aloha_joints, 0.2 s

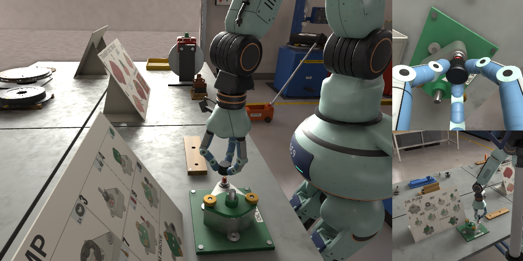R joints -27 20 129 -9 26 -149, 321 165 112, 1 -2 -100, -100 -6 0, 23, tips 0 -20 146, 16 9 145, -17 9 145. Torso joints 292. Base. Camera 416 678 456, -5 -89 -45, -100 4 2
[-0.465, 0.347, 2.249, -0.158, 0.448, -2.595, 0.16, 0.000, -0.020, 0.146, 0.016, 0.009, 0.145, -0.017, 0.009, 0.145, 0.292, 0.000, 0.000, 0.000]

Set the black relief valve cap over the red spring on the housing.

[-0.465, 0.360, 2.253, -0.138, 0.423, -2.650, 0.06, 0.000, -0.010, 0.142, 0.003, 0.001, 0.138, -0.004, 0.002, 0.138, 0.292, 0.000, 0.000, 0.000]
